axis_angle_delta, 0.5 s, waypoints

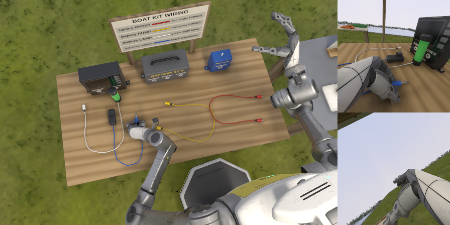R 590 -159 529, 79 60 -8, 58 -72 38, 104, tips 9 -10 133, 25 112 135, 7 113 135, -11 113 131. L 580 369 4, 64 -11 -76, -17 -98 0, 3, tips 17 -35 122, 19 -62 124, 7 -47 80, -11 -44 72. Base. Camera 249 306 1257, 25 -9 -97, -33 -94 0

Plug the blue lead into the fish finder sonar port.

right position: 0.1 0.0 0.0
left position: 0.0 0.0 -0.2; rotation: 0.67 0.71 0.20 0.1; gripper: 0.0; thumb: 0.3 -3.2 -1.5; index: 0.6 2.9 -2.1; middle: 0.0 0.0 -0.5; ring: 0.0 0.0 -0.6
base: 0.0 0.0 0.0
